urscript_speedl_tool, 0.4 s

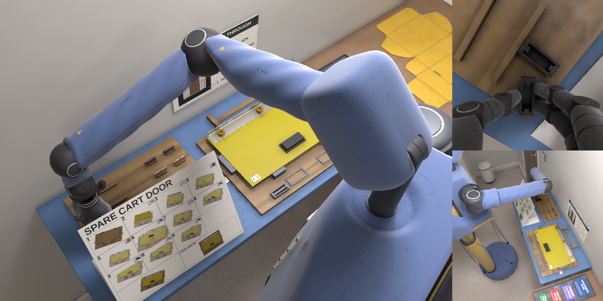R -370 1383 696, 1 100 1, 94 0 -34, 19, tips 0 -22 176, 15 19 178, -15 20 178. Base. Camera 1402, 0 81 58, 100 -1 0

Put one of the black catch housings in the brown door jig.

speedl(in_tool([0.000, -0.001, -0.050, 0.00, 0.00, 0.00]), a=5)
rq_move(248)
set_thumb([0.000, 0.000, 0.000])
set_index([0.000, 0.000, 0.000])
set_middle([0.000, 0.000, 0.000])
set_base([0.000, 0.000, 0.000])
